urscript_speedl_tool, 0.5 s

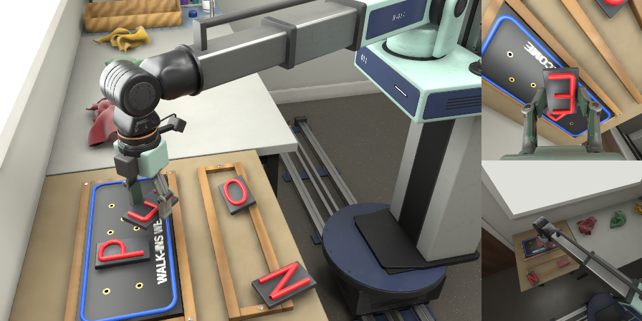R -169 517 598, 0 100 0, 86 0 -51, 55. Camera 1398, -1 58 82, 100 1 0

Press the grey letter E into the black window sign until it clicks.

speedl(in_tool([-0.046, -0.081, 0.023, 0.00, 0.01, 1.25]), a=5)
rq_move(143)
